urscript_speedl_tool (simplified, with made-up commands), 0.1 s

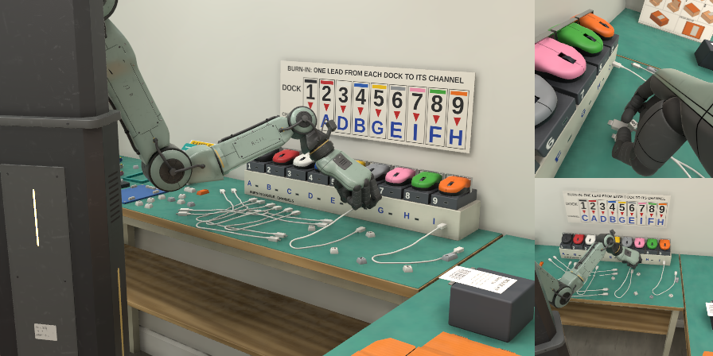R 231 492 1667, 22 93 29, 73 4 -68, 0, tips 22 42 128, 25 70 131, 8 52 79, -14 50 71. Base. Camera 552, 0 24 97, 100 0 0

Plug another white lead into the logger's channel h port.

speedl(in_tool([0.055, 0.180, -0.003, -0.13, -0.02, 0.04]), a=5)
rq_move(255)
set_thumb([0.000, 0.000, 0.000])
set_index([0.000, 0.000, 0.000])
set_middle([0.000, 0.000, 0.000])
set_ring([0.000, 0.004, -0.009])
set_base([0.000, 0.000, 0.00])
